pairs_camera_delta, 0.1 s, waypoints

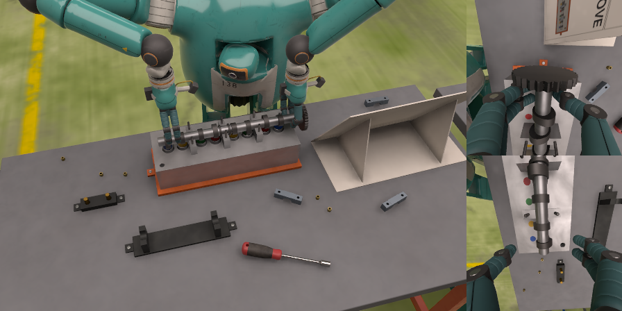R -166 -81 1086, 1 64 77, 23 75 -62, 89, tips 0 -54 146, 12 53 147, -12 53 147. L 166 -107 1180, 1 64 77, 23 74 -63, 25, tips 0 21 145, 12 -21 147, -12 -21 147. Base. Camera 991, -1 -62 -78

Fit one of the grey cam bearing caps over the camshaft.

R: position x=+0 y=-2 z=-2 rotation rx=+0.2 ry=-0.4 rz=-0.3 grip=+1 thumb thumb_x=+0 thumb_y=+0 thumb_z=+0 index index_x=+0 index_y=+0 index_z=+0 middle middle_x=+0 middle_y=+1 middle_z=+0 | L: position x=+0 y=-8 z=-10 grip=+20 thumb thumb_x=+0 thumb_y=+11 thumb_z=+0 index index_x=+0 index_y=-10 index_z=+0 middle middle_x=+0 middle_y=-9 middle_z=+0 | base forward=+0 left=+0 turn_left=+0.0
